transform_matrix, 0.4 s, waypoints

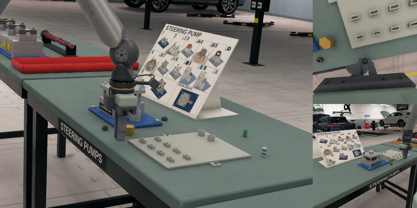R 418 -234 28, 0 0 -100, -15 -99 0, 16. Base. Camera -182 -1392 460, 50 83 -25, 86 -50 7
matrix: 0.989 -0.146 0.000 0.418 -0.146 -0.989 -0.003 -0.234 0.001 0.003 -1.000 0.028; gripper: 0.016
base: 0.000 0.000 0.000

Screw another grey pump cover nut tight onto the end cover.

matrix: 0.946 0.325 -0.004 0.447 0.325 -0.946 0.001 -0.168 -0.003 -0.003 -1.000 0.073; gripper: 0.000
base: 0.000 0.001 0.000
